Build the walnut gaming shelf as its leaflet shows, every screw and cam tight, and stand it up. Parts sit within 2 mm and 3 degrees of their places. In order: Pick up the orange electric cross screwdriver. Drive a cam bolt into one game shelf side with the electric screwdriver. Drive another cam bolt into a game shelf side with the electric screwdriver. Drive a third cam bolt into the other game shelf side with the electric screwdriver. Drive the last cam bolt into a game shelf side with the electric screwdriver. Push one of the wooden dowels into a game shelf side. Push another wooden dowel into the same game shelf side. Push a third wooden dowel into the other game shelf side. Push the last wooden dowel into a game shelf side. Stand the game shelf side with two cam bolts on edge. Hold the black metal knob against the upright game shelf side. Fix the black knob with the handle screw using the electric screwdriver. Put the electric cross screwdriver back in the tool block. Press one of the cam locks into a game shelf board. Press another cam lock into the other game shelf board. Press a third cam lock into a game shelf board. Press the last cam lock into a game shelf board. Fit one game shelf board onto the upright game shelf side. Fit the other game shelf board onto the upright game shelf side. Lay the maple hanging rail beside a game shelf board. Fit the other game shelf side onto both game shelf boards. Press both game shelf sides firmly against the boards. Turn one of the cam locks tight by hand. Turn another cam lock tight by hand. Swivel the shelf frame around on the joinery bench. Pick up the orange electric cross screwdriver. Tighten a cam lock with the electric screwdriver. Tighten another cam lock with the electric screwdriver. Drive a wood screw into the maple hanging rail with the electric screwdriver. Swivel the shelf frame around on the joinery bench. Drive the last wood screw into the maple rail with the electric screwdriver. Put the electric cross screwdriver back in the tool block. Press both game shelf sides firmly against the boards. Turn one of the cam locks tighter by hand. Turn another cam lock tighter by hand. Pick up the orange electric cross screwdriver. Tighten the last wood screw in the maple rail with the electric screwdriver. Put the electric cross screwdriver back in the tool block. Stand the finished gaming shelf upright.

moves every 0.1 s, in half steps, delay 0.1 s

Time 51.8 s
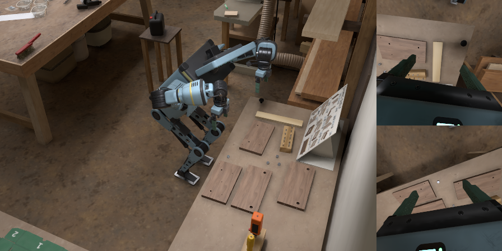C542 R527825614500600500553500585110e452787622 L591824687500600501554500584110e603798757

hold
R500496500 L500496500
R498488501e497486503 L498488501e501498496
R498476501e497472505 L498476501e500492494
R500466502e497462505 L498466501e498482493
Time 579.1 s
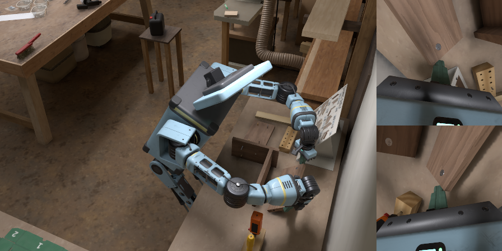C542 R593859499470595513593526526000e534799482 L626858568501600501460500592000e615802644

R477472519489498470500 L468474506483502471500
R477474517486500466500 L469476507481500468500
R479476517486502466500 L471478507481500468500
R479480517488500466500 L472480505481502468500
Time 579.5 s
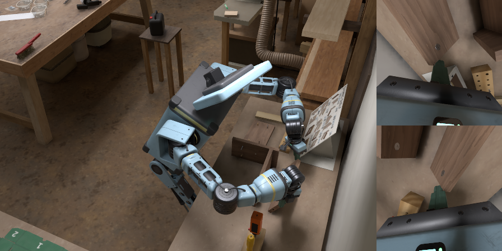C542 R587853503494600501597505524000e520794471 L620853571526596488463521590000e616800654

R477484517486500466500 L472482505481502468500
R477486517486500466500 L471486507483502469500
R477490517486500466500 L469490507483502467500
R477494517486500466500 L469494507482500467500
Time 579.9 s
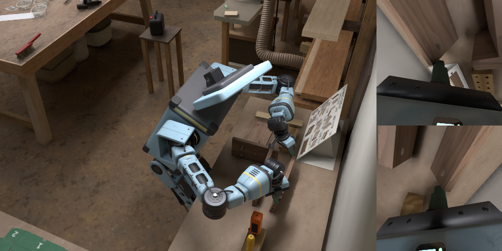C542 R582851505516598491596487525000e512794467 L615850573546586478470538587000e616800658

R477496517487498468500 L471496507483500471500
R486496515495498480500 L481496503488502483500
hold
hold
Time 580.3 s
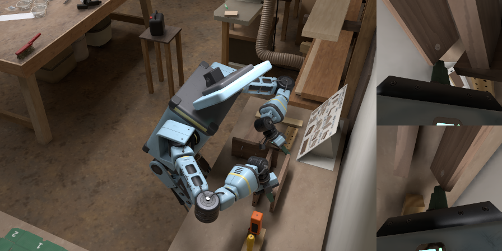C542 R578850507533593483592472527000e505795464 L611850575560575471477551583000e616804659

L498498493498502500500
hold
L495496495
R502498507
R502502507 L497502495
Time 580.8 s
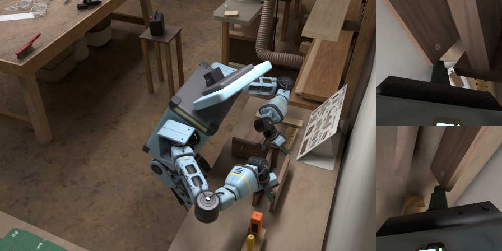C542 R578850507533593483592472527000e505795464 L611850575560574471478551583000e616804659

R502508507 L495508495
R502508507 L495508495
R504506507 L498506493
R504504507
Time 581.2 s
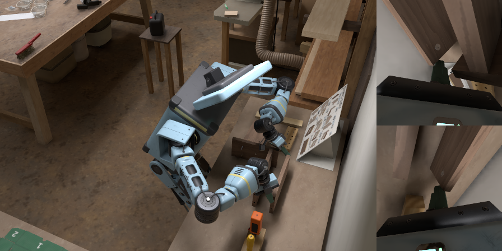C542 R578852507533593483592472527000e505796464 L611851575560574471478551583000e615805659

hold
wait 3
R502500507 L499506498
R503500505 L498504500
R500500502 L500502502
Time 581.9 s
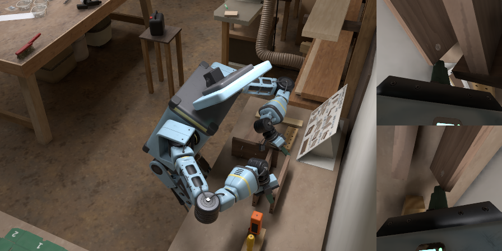C542 R578853507533593483592472527000e504796464 L611851575561574470478552583000e615805659

R499498498 L502500507
R493492488 L506492516
R489480479 L509478521
R490456483 L506454516
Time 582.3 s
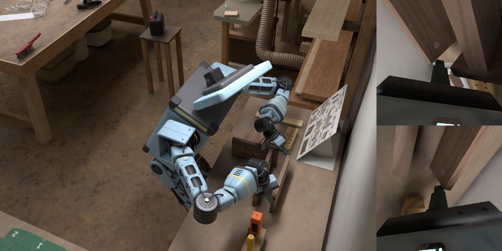C542 R577851505533593484592472527000e501795462 L612850577560574470478551583000e615804663

R494438490 L504438509e503462511
R497446495 L503446505e503464505
R499464498 L501464502e502476500
R500484498 L502484500
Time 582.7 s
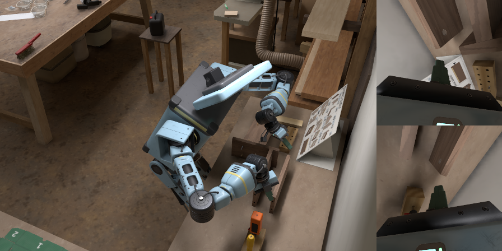C542 R576841503534593484592471527000e499791462 L613840579560574469478552583000e616798665

hold
R500500500498500500500 L500500500
R500500500
hold
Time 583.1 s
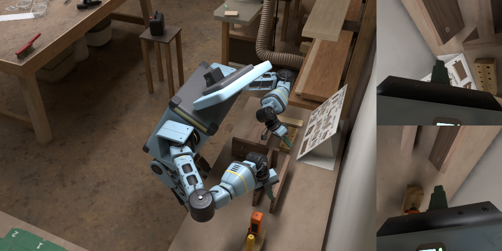C542 R576839503534593483592471527000e499790462 L613838579560574470478551583000e616797665

Re498492501 L500496500e498490501
L500470500e498476500
L500444500e500464500
L500436500
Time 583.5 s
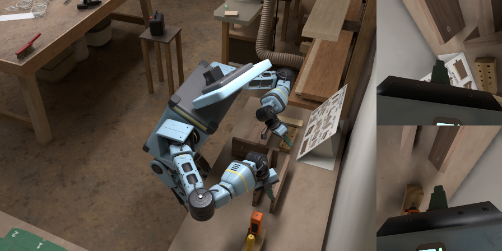C542 R576839503534593483592472527000e499789462 L613833579560574470478551583000e616792665

L500436500
L500462500
L500486500
hold
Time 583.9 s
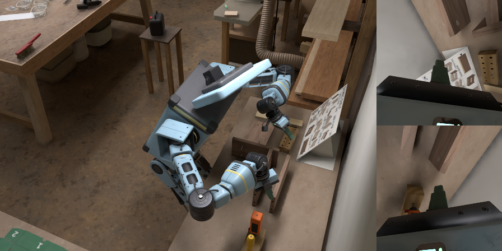C542 R576839503534593483592471527000e499789462 L613823579560574470478551583000e616788664

hold
B496498501
B485492503
B471485505
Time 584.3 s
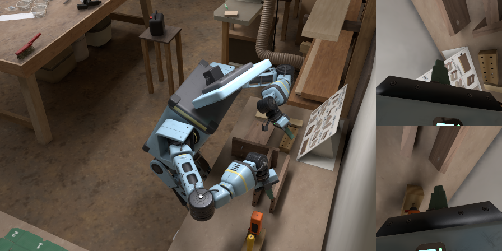C542 R576839503533593483592472527000e497789462 L612823580560574470478551583000e613788665

B461479507
B459477508
B465480507
B477487505
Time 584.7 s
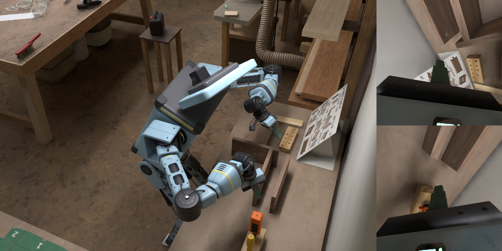C542 R560839504534593484591471529000e485789462 L595822581561574471477552583000e597788666

hold
hold
hold
hold
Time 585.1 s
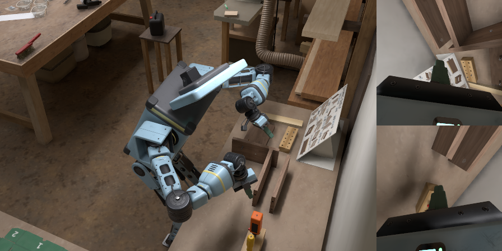C542 R555839504534593484591471530000e479789461 L589823582561574472476551582000e589788667

hold
hold
hold
R520498517505510505540
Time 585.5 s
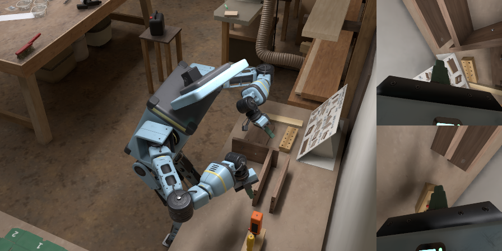C542 R555839504534593484591471530000e479789461 L589823582561574471476551582000e590788667

R541494535510522509540
R564490557513536514540
R581488574518546519539
R587488581520550519500e620490581
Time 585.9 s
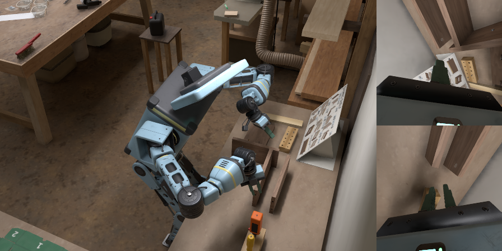C542 R566837513523596486597478508035e500789471 L589823582561574472476551582000e590788667

R587488581520550519500e609488591
R584486577518548519500
R577486573518544517500
R559492554514532512500
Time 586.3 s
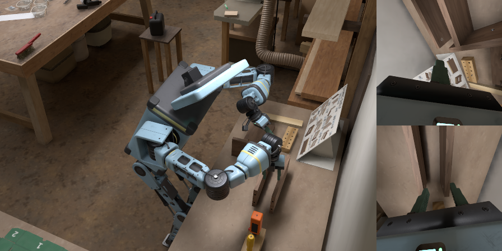C542 R583835528507600493596492474052e517787487 L589823582561574472476551582000e590788667

R537496532509520506500
R517498515
R505500503500502500500
hold
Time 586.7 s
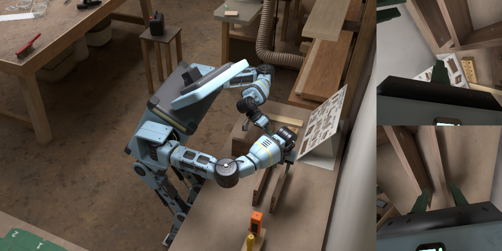C542 R592833537499600500590501457052e526787499 L589823582561574472476551582000e590788667

hold
hold
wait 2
R500498498
hold
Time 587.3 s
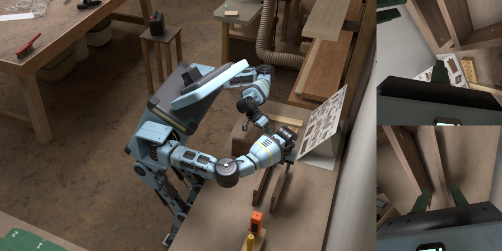C542 R592833537500600500590500457052e526787499 L589823582561574471476551582000e590788667

hold
hold
R507514504
R514532510
R518552517
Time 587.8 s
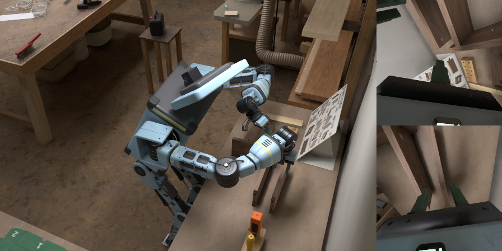C542 R593835537500600500590500457052e527789500 L589823582561574472476551582000e590788667

R520562519500498500500
R515566514e508526518
R505562505
R500558500
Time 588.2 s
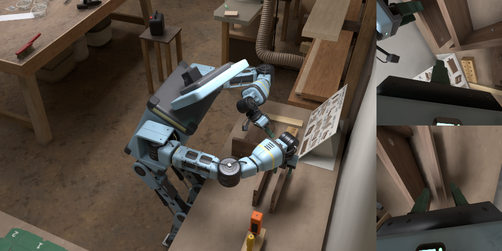C542 R596847540499600500591500458052e529794504 L589823582561574472476551582000e590788667

R500554498
R500540500
R500524500
R500510500
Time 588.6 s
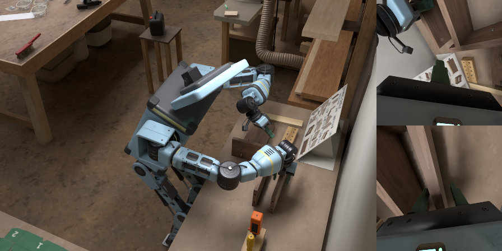C542 R596858540499600500591500458052e529799505 L589823582561574472476551582000e590788667

hold
hold
R500500500500500500460
R500500500500500500460
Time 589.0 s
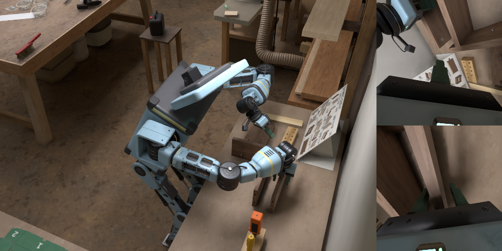C542 R596860540500600500591500458052e529800505 L589823582561574471476551582000e590788667

R500500500500500500460
R500500500502500500463
hold
hold
